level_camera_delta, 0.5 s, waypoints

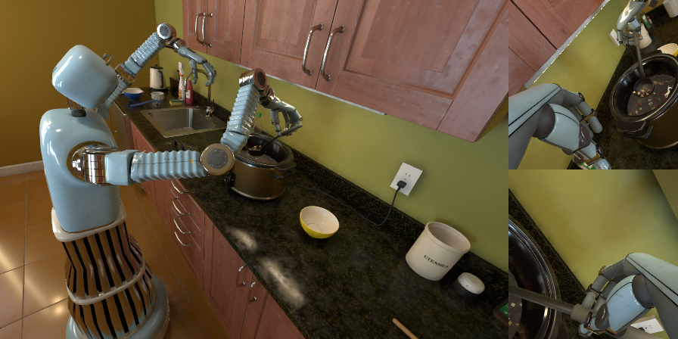R 156 328 841, 15 96 -25, 77 4 63, 16, tips 16 72 127, 24 104 127, 6 103 126, -12 103 122, -28 101 106. L -225 243 1144, 0 100 0, -99 0 12, 46, tips 16 -58 127, 25 -120 127, 6 -121 127, -11 -121 123, -27 -124 106. Camera 652, 7 52 85, 99 -13 0

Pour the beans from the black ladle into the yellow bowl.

R507497456521505513485t502515495i499489497m500494499r500500500l500499500 L500500500t500500500i500500500m500500500r500500500l500500500
